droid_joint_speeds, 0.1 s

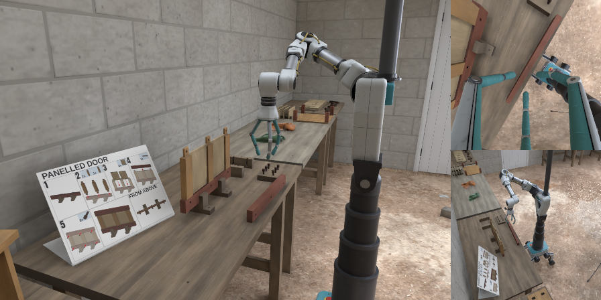R joints 122 29 -116 136 103 -65 -82, 391 -36 1031, 0 -1 -100, -100 2 0, 53, tips 0 -33 200, 29 17 199, -29 16 200. Torso joints 410. Base. Camera -28 1254 1439, 41 -87 -28, -91 -42 0

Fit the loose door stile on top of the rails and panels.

[-0.42, -0.08, -0.37, 0.06, -0.77, 0.19, 0.35, 0.70, 0.000, 0.000, 0.000, 0.000, 0.000, 0.000, 0.000, 0.000, 0.000, 0.000, 0.000, 0.000, 0.00]
